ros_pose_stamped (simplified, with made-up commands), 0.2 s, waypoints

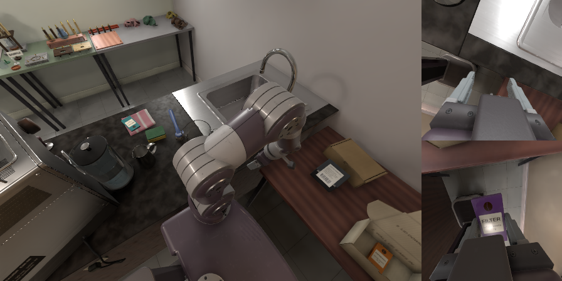R 297 -308 907, 0 0 -100, 4 -100 0, 55. L 346 253 971, -6 30 -95, 98 22 1, 75. Base. Head 57 54. Camera -18 59 1625, 31 49 -81, 84 -54 0
right_pose: {position: {x: 0.2969, y: -0.3084, z: 0.9066}, orientation: {x: 1.000, y: 0.020, z: 0.002, w: 0.000}}
right_gripper: {position: 0.0551}
left_pose: {position: {x: 0.3460, y: 0.2535, z: 0.9707}, orientation: {x: -0.616, y: -0.772, z: -0.101, w: 0.121}}
left_gripper: {position: 0.0745}
base: {forward: 0.0000, left: 0.0000, turn_left: 0.000}
head: {pan: 1.001, tilt: 0.948}

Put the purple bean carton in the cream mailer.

right_pose: {position: {x: 0.2964, y: -0.3075, z: 0.9072}, orientation: {x: 1.000, y: 0.020, z: 0.003, w: 0.001}}
right_gripper: {position: 0.0529}
left_pose: {position: {x: 0.3455, y: 0.2545, z: 0.9706}, orientation: {x: -0.616, y: -0.772, z: -0.100, w: 0.121}}
base: {forward: 0.0001, left: -0.0001, turn_left: 0.000}
head: {pan: 1.000, tilt: 0.949}
